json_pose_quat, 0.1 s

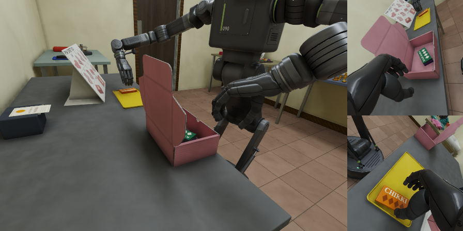R 362 -495 850, 0 0 -100, 6 100 0, 64, tips 15 7 124, 21 86 125, 4 86 125, -13 87 122, -27 89 109. L 441 300 953, 5 -17 -98, -29 94 -17, 39, tips 15 -20 125, 21 -74 126, 4 -74 125, -13 -74 122, -27 -77 110. Base. Camera 810 512 1143, -58 -70 -43, -78 62 5
{"right": {"position": [0.362, -0.495, 0.850], "rotation": [0.002, -0.032, -0.999, 0.000], "gripper": 0.064, "thumb": [0.015, 0.007, 0.124], "index": [0.021, 0.086, 0.125], "middle": [0.004, 0.086, 0.125], "ring": [-0.013, 0.087, 0.122], "little": [-0.027, 0.089, 0.109]}, "left": {"position": [0.441, 0.300, 0.953], "rotation": [0.014, -0.147, 0.985, -0.087], "gripper": 0.039, "thumb": [0.015, -0.020, 0.125], "index": [0.021, -0.074, 0.126], "middle": [0.004, -0.074, 0.125], "ring": [-0.013, -0.074, 0.122], "little": [-0.027, -0.077, 0.110]}, "base": [0.000, 0.000, 0.000]}

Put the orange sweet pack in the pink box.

{"right": {"position": [0.362, -0.494, 0.820], "rotation": [0.002, -0.031, -1.000, 0.001]}, "left": {"gripper": 0.040, "little": [-0.028, -0.076, 0.109]}}
